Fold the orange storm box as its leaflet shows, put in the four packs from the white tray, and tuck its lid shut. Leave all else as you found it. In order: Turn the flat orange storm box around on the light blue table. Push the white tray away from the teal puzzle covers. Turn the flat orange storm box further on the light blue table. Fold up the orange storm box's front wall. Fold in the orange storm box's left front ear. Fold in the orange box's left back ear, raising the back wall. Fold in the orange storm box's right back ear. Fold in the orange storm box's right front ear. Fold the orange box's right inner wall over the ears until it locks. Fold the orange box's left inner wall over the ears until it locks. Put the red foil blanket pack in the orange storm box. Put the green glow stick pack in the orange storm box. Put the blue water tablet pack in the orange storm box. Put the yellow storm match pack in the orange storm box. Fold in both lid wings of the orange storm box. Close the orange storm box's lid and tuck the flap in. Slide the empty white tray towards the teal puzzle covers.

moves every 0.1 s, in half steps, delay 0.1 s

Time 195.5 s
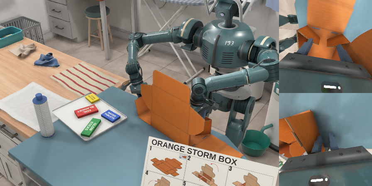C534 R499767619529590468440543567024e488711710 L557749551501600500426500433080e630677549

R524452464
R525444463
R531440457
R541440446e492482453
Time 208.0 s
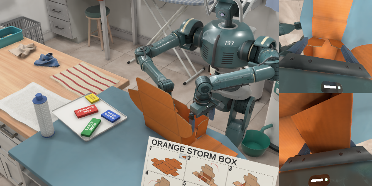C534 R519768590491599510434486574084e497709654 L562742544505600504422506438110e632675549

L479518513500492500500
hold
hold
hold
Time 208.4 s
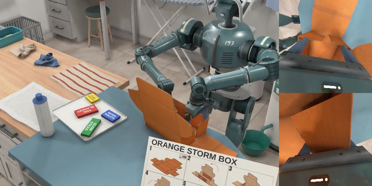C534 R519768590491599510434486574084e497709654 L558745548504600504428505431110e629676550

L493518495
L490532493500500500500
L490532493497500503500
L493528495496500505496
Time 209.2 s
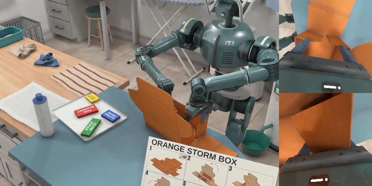C534 R519768590491599510434486574085e498709654 L556748547499600499428499431095e629677550

L492542508
L493544506
L494542504
L498542499
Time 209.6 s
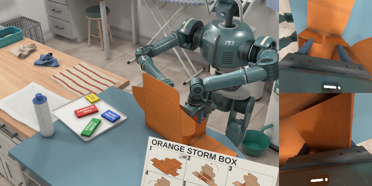C534 R519768590491599510434487574086e498709654 L554749549498600498427497432079e627677550

hold
hold
R502510494499498497524 L501540498
R505490487496500494500 L503540499
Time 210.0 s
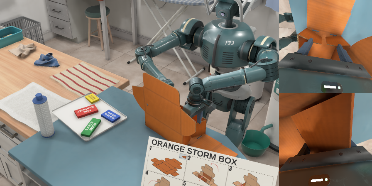C534 R519768590491599510434487574086e498709654 L554749550498600498427497432080e627677550

R515480474488500488500
R516472468481500483500
R508464475478500480500 L503538497505502493500
R499452487477500477500
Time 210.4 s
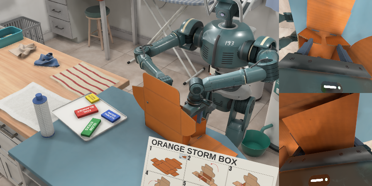C534 R522763586500600500433501575110e496708656 L553749550498600498427497432079e627677550

R494444493475500476500
R494442493474500478500
R493446495478500480500
R493454497482500481500
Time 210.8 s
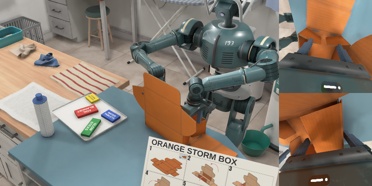C534 R522751586516597481435525572110e492707665 L553749550498600498426497433080e627677550

R495476496488500488500 L506538496
hold
R498504495
hold
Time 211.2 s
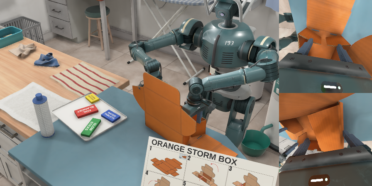C534 R521746586522594474437534570110e489707671 L553749550498600498426497433080e627677550

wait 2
R499506493
R497506492
R497506492
hold
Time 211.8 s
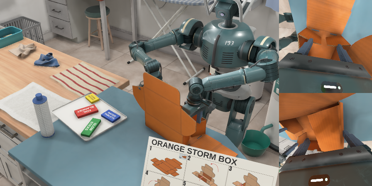C534 R521746586522594474437534570110e490707671 L553749550498600498426497433080e627677550

hold
R495496496489500489500
R492488499480500481494
R486492503483500484500
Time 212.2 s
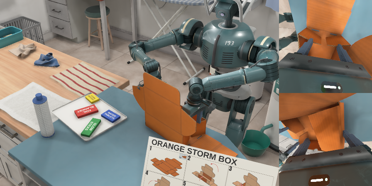C534 R521745586527592470439540568110e489708672 L553749550498600498426497433080e627677550

R485502505492500494480
R485508505
R488512503499500502482
R488514503503500503500
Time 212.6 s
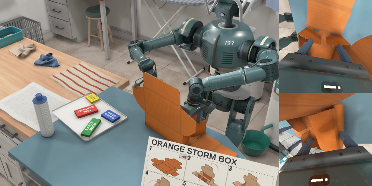C534 R518745588531588464441547566086e488710679 L553749550498600498426497433080e627677550

R488514502508502508483
R488518502513502514500
R489520500520500519484
R490528498525500524500
